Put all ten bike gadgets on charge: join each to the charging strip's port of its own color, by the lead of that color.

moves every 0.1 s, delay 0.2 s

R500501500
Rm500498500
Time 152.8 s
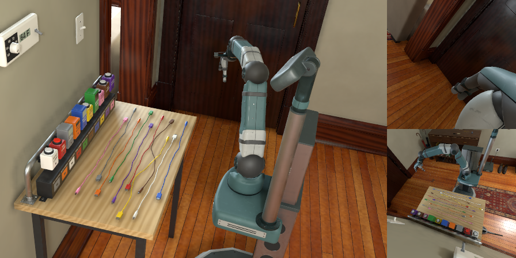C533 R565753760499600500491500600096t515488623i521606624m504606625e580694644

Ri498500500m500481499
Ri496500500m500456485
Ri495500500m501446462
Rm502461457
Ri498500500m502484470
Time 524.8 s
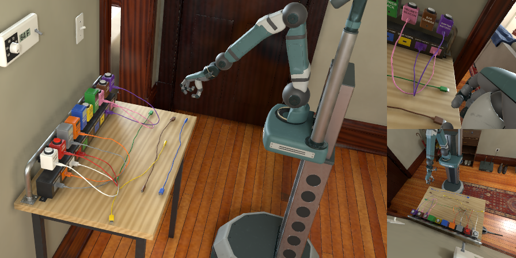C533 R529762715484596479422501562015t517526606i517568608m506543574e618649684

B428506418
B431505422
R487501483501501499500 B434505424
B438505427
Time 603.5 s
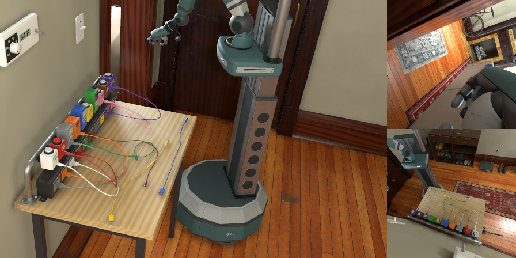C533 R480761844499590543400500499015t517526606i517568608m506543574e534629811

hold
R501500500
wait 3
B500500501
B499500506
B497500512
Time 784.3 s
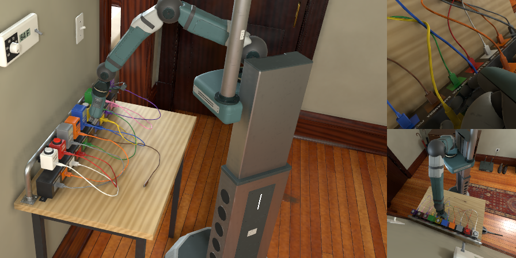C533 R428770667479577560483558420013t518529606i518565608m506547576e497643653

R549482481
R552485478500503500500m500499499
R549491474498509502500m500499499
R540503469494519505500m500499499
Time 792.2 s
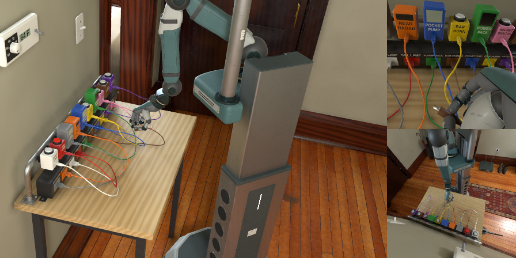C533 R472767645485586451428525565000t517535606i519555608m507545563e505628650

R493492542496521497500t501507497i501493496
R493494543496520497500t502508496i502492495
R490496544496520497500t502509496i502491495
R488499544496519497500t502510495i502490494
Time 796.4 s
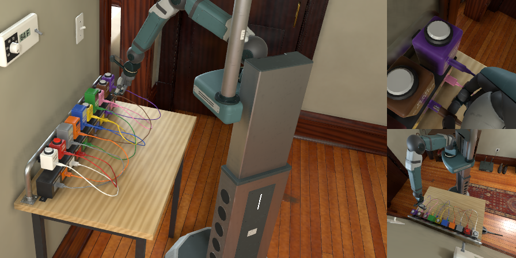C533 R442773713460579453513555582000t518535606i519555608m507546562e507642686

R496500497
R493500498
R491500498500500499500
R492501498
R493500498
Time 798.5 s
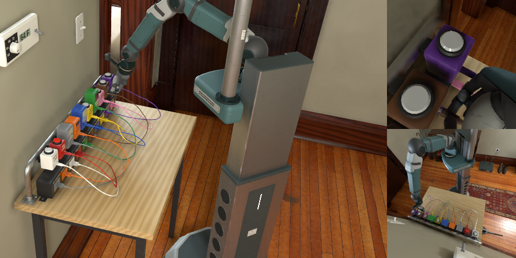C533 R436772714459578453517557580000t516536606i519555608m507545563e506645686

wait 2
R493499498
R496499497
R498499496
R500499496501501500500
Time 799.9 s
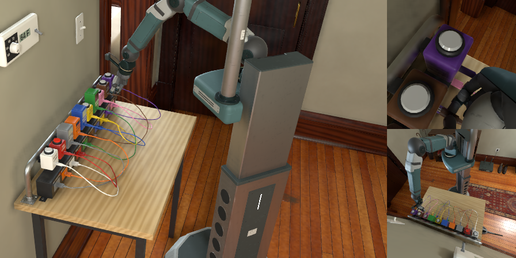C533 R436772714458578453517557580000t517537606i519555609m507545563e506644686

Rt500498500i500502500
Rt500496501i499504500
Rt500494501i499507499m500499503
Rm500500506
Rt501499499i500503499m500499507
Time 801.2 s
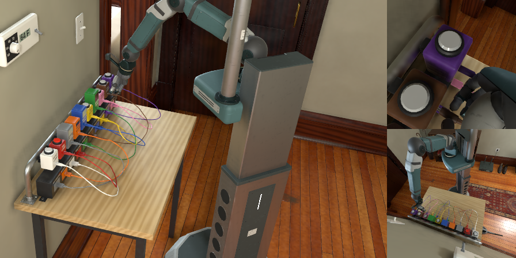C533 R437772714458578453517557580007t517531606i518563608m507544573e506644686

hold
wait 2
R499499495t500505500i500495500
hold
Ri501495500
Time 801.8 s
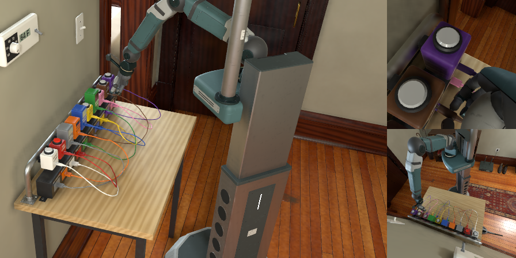C533 R437772713458578453517557580007t518531606i518563608m507544574e506644686

R500500496
Rt500498499i500498498
Rt501502497i501494496m500500498
Rt501507496i502491495m500500497
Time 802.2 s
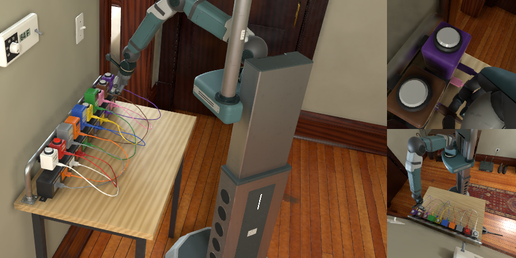C533 R437772713458578453517557580001t518536606i518559608m507544574e506643686

Rt501509496m500500497
Rt500509496i501491496m500500497
Rm500500497
Rt501509496i502490495m500500497
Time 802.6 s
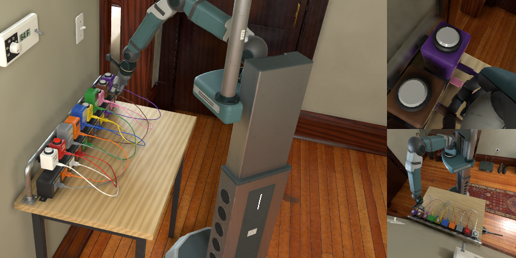C533 R437772713458578453517557580000t518536605i519557607m507544571e506643686

Rm500500497
Rm500500497
R497500496501499500500t502515492i503484490m500500497
R495500497t503521486i504478484m500500497
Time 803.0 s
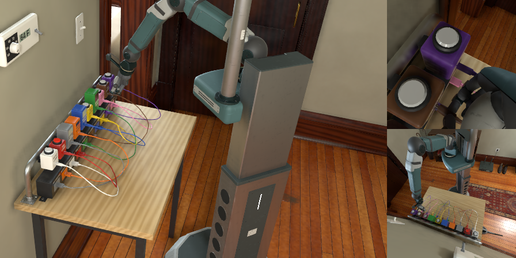C533 R438772713458578453517557580000t518537605i519557608m507544568e506643686

R493500497t503521485i505478483m500501498
R491500498t503523484i505477483m500501498
R489499498t504522485
R489498499
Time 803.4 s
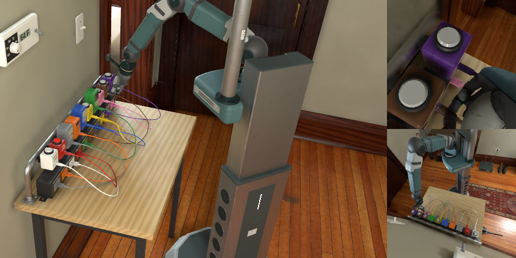C533 R437772713459578453517557580000t517537605i519556608m507544564e506644686

R489498499
hold
hold
hold
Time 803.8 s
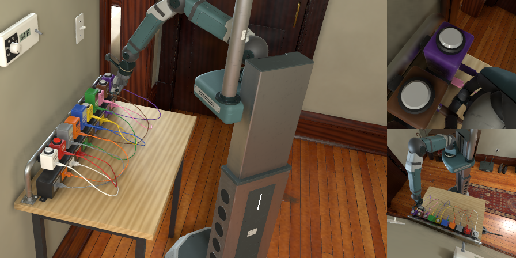C533 R437773713459578453517557580000t516538605i519556608m507545563e505645686

hold
hold
R497499496
R500499495
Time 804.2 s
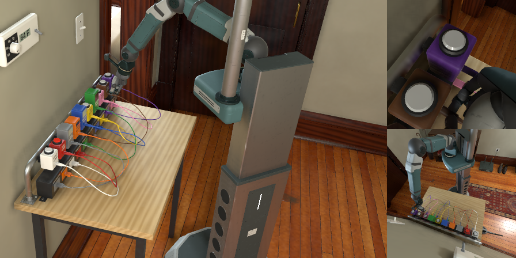C533 R436772714459578453517557580000t516538605i519556608m507545563e505645686

R500499495
hold
hold
Rt502512493i503487492
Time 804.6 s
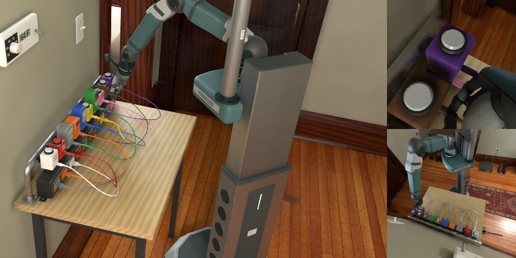C533 R436772713459578453517557580000t517538605i519556608m507545563e506644686

Rt499500500i500499500
Rt500498500i500502500
Rt500495501i500504500
Rt500489500i499510499m500499503
Rt499484500i498518498m500499506
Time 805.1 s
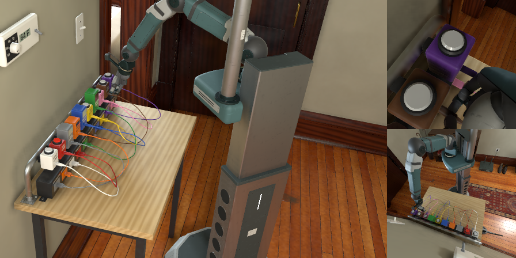C533 R436772714458578453517557580000t516537606i518558609m507545563e506644686

Rt500488501i498515499m500500506
Rt500493501i499507500m499500506
Rt500497500m499500505
Rm500500504
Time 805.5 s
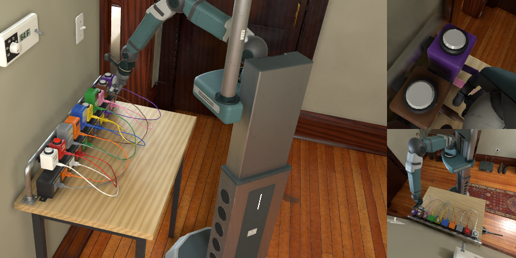C533 R436772713459578453516557581022t516522606i517573607m507544568e506644685

R501500498
Ri500502500
R500500498m500500501
hold
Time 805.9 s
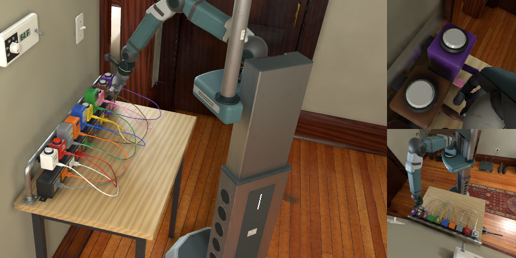C533 R436772713459578453516557581025t516519606i516574608m506544574e506644685

R502498497
R508494495501501500500
R518488493i499503500
R530482489501502499500
R540478486501503499500i500500499
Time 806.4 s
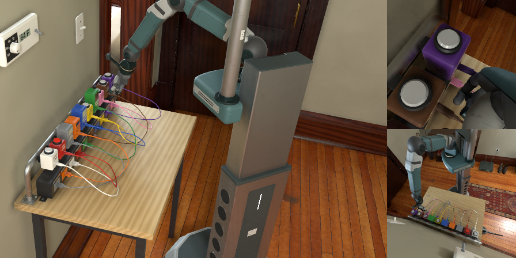C533 R438771713458578454517557580025t516519606i516575608m506544574e506643685

R548478484501503499500i500498500
R550480483501503499500
R549482483500504499500
R540486484
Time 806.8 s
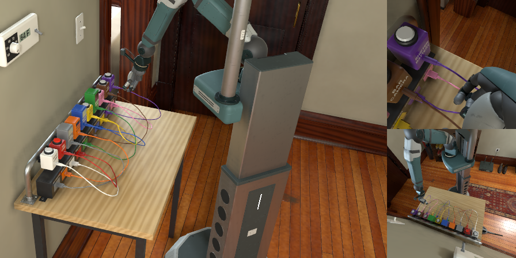C533 R456762710456578455520557580025t516519606i516575607m506544574e514629684

R527490486501502499500
R514495490
hold
hold
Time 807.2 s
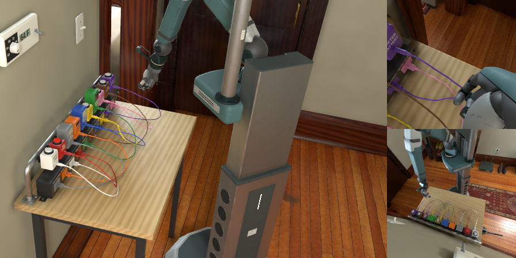C533 R471756706455578457523557579025t516519606i516575608m506544574e522618683

hold
hold
hold
R498501495
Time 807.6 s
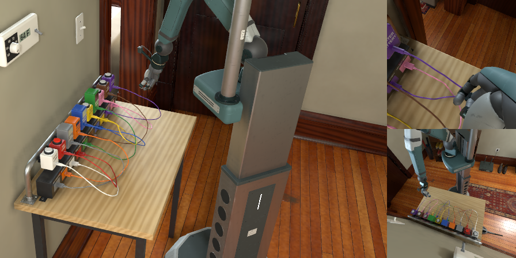C533 R471756706455578457523557579025t516519606i516575608m506544574e522618683

hold
hold
hold
hold
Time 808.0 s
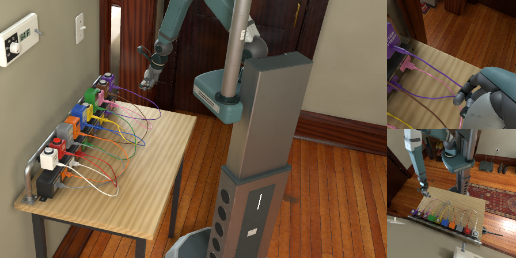C533 R471756705455578457523557579025t516519606i516575608m506544574e522618682

hold
hold
hold
hold
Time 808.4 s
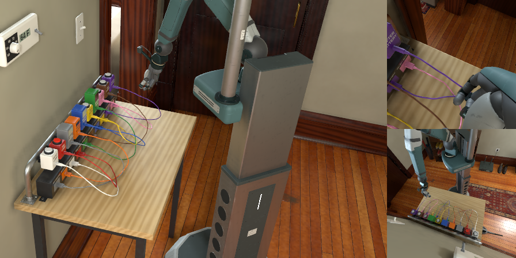C533 R471756705455578457523557579025t516519606i516575608m506544574e522618682

done
